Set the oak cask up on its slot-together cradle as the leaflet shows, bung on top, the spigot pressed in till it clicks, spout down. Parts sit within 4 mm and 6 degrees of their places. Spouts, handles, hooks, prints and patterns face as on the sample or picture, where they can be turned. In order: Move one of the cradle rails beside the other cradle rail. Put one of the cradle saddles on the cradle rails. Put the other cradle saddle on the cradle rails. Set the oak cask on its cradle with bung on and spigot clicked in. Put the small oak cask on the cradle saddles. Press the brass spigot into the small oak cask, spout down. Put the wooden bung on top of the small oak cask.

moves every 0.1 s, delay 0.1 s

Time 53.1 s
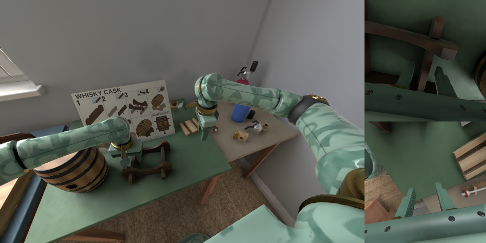C544 R521601330501600499485501599042e591556317 L446626314501600500401501486042e399553262 E477544

L497457500499504500500
L494461499499508500500
L489467499500513500500
L485471499500518500500
L482472499500520500500
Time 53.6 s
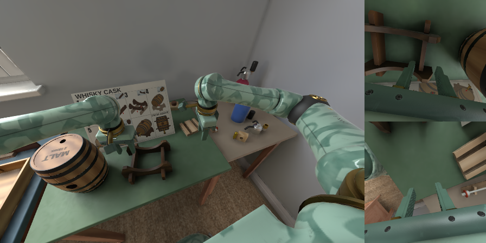C544 R521601330501600499485501599042e591556317 L444606314500600500400500497042e395541261 E477544

L482472499500520500500
L482472498500520500500
L481472498499520501500e492493492
L480471499500519501500
L480471499500519500500
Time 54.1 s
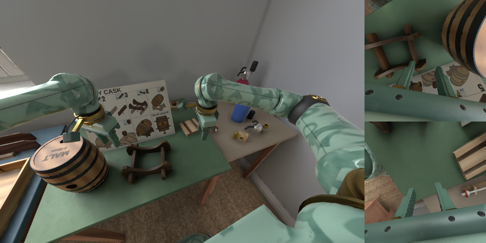C544 R521601330501600499485501599042e591556317 L434592313500600500406500533042e390536256 E477544

L478472497500520500500
L477475494500519501500
L477482492500515501500
L481489492500514500540
L488495494499522500540
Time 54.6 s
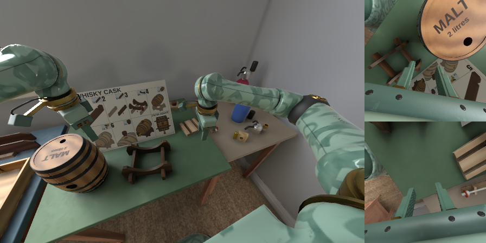C544 R521601330501600499485501599042e591556317 L423579311500600500422500562042e385532250 E477544

L496499497499534500540
L500499500500545500532
L501500500500552500500
L501500499500556500500
L501500499500557500500e503520504
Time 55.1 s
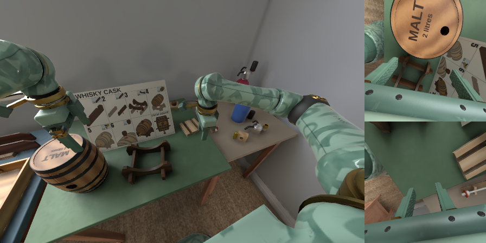C544 R521601330501600499485501599042e591556317 L420577310500600500476500597110e384537249 E477544

L500500500500557500500
L500500500500557500500
L500500500500556500500e502506502
L500499499500557500500e501502501
L500499499500556500500e500500500
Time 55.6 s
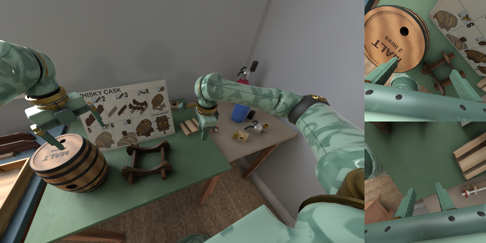C544 R521601330501600499485501599042e591556317 L420577310501600500571500571110e385545250 E477544

L501500499500557500500e500499500
L500500500500557500500e500499500
L500499499500557500500e500500500
L500500499500556500500e500500500
L500499499500555500500e499499499
